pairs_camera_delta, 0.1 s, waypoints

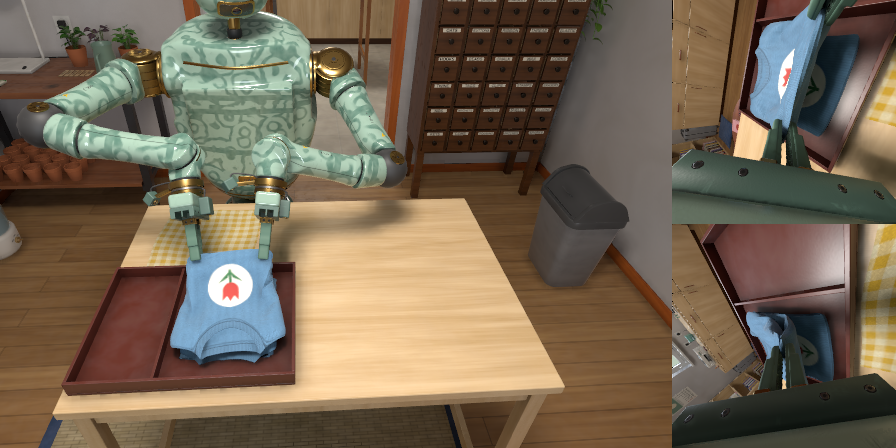R -286 63 920, 16 98 -6, -1 6 100, 6. L -149 61 926, -8 99 -8, -11 7 99, 8. Base. Camera 1479, 2 -80 -60

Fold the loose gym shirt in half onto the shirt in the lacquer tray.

R: position x=-1 y=+13 z=+25 rotation rx=+1.0 ry=-0.6 rz=+0.0 grip=+1 | L: position x=+0 y=+14 z=+26 rotation rx=+2.5 ry=+0.0 rz=+0.1 grip=-2 | base forward=+0 left=-1 turn_left=+0.0
